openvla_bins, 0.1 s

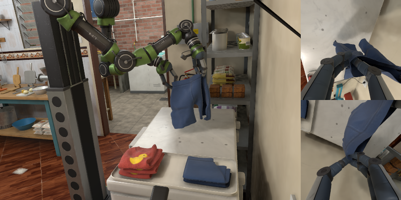R 262 -133 1191, 29 88 38, -29 -30 91, 0, tips 0 -9 145, 12 5 147, -12 5 147. L 127 -76 1293, 46 89 6, 85 -42 -32, 0, tips 0 5 147, 12 -6 147, -12 -6 148. Base. Camera 598, -9 -95 -30

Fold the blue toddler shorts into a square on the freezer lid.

131 131 131 132 138 135 0 128 128 128 128 128 128 128 128 128 129 125 130 129 125 131 0 128 128 128 128 128 128 128 128 128 128 128 128
